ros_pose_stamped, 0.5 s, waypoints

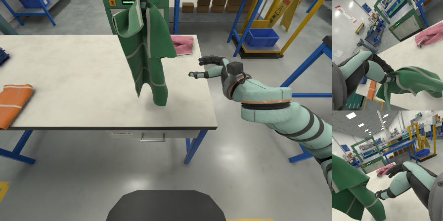R 491 -93 1045, 49 79 -37, 85 -52 1, 54, tips 13 6 105, 18 73 106, 4 73 105. L 551 57 1185, 7 5 -100, -83 -55 -8, 6, tips 8 -23 105, 17 -40 105, 5 -42 106. Base. Head 0 46. Camera 166 -1 1307, 56 0 -83, 0 -100 0
right_pose: {position: {x: 0.4913, y: -0.0926, z: 1.0449}, orientation: {x: -0.720, y: -0.407, z: -0.491, w: 0.272}}
right_gripper: {position: 0.0541}
right_thumb: {thumb_x: 0.0128, thumb_y: 0.0061, thumb_z: 0.1048}
right_index: {index_x: 0.0175, index_y: 0.0727, index_z: 0.1056}
right_middle: {middle_x: 0.0035, middle_y: 0.0728, middle_z: 0.1053}
left_pose: {position: {x: 0.5507, y: 0.0574, z: 1.1849}, orientation: {x: -0.880, y: 0.474, z: -0.019, w: 0.038}}
left_gripper: {position: 0.0055}
left_thumb: {thumb_x: 0.0077, thumb_y: -0.0232, thumb_z: 0.1055}
left_index: {index_x: 0.0168, index_y: -0.0402, index_z: 0.1048}
left_middle: {middle_x: 0.0047, middle_y: -0.0424, middle_z: 0.1061}
base: {forward: 0.0000, left: 0.0000, turn_left: 0.000}
head: {pan: 0.000, tilt: 0.798}

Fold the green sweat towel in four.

right_pose: {position: {x: 0.4953, y: -0.0667, z: 1.0491}, orientation: {x: -0.742, y: -0.331, z: -0.534, w: 0.235}}
right_gripper: {position: 0.0543}
right_thumb: {thumb_x: 0.0128, thumb_y: 0.0053, thumb_z: 0.1048}
right_index: {index_x: 0.0174, index_y: 0.0724, index_z: 0.1056}
right_middle: {middle_x: 0.0035, middle_y: 0.0729, middle_z: 0.1053}
left_pose: {position: {x: 0.5622, y: 0.0574, z: 1.1815}, orientation: {x: -0.940, y: 0.338, z: -0.015, w: 0.042}}
left_gripper: {position: 0.0000}
left_thumb: {thumb_x: 0.0142, thumb_y: -0.0477, thumb_z: 0.0975}
left_index: {index_x: 0.0162, index_y: -0.0297, index_z: 0.1003}
left_middle: {middle_x: 0.0043, middle_y: -0.0344, middle_z: 0.1020}
base: {forward: -0.0001, left: 0.0001, turn_left: 0.000}
head: {pan: 0.000, tilt: 0.796}
